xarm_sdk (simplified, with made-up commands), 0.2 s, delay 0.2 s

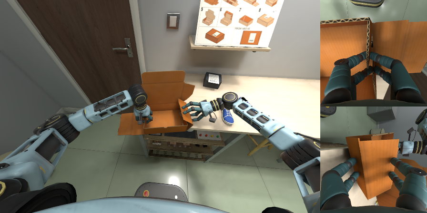R 502 -115 80, -10 87 -48, -5 48 88, 72, tips 19 -44 130, 19 44 129, -19 43 130, -19 -43 130. L 473 130 39, 8 0 -100, -9 100 -1, 0, tips 18 -3 125, 19 -16 129, -19 -7 126, -19 7 126. Base. Camera 130 6 574, 64 6 -76, 9 -100 0
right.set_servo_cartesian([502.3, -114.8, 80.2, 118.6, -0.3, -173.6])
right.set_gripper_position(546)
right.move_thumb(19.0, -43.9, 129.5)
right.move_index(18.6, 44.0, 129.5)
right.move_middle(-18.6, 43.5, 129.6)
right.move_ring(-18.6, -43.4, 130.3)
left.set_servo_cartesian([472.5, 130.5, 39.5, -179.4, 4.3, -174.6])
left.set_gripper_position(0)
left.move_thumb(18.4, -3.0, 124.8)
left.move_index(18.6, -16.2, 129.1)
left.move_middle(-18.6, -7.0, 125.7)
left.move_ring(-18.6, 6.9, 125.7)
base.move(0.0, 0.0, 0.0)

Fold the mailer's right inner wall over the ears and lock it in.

right.set_servo_cartesian([500.9, -96.5, 70.7, 135.0, -0.1, -173.4])
right.set_gripper_position(421)
right.move_thumb(18.0, -43.0, 129.6)
right.move_index(18.6, 38.7, 129.5)
right.move_middle(-18.6, 43.3, 129.6)
right.move_ring(-18.6, -43.1, 130.3)
left.set_servo_cartesian([472.9, 131.0, 37.9, -179.4, 4.0, -174.6])
left.move_thumb(18.5, -18.0, 113.2)
left.move_index(18.6, 0.8, 122.5)
left.move_middle(-18.6, 4.6, 119.6)
left.move_ring(-18.6, -5.5, 119.2)
base.move(0.0, -0.1, 0.0)
